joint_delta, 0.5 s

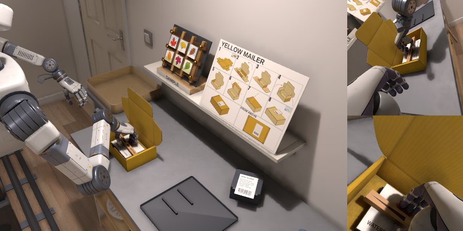R joints 23 12 -55 99 -5 -82 57, 497 -2 876, 0 1 -100, 100 -1 0, 36, tips 15 21 124, 21 73 125, 4 72 125, -12 73 122, -28 75 110. L joints 110 86 -140 121 108 -28 -50, 389 291 988, 5 -7 -100, -47 88 -9, 50, tips 15 -14 124, 21 -79 126, 4 -79 125, -12 -80 122, -27 -82 109. Torso joints 823. Base. Camera -53 -1118 1899, 49 65 -58, 79 -61 -1

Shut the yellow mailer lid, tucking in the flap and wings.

R491582525682565439423501t500500500i500501499m500501499r500500500l500500500 L501500500502496500504501t500500500i500500500m500499501r500500500l500500500 B500500500
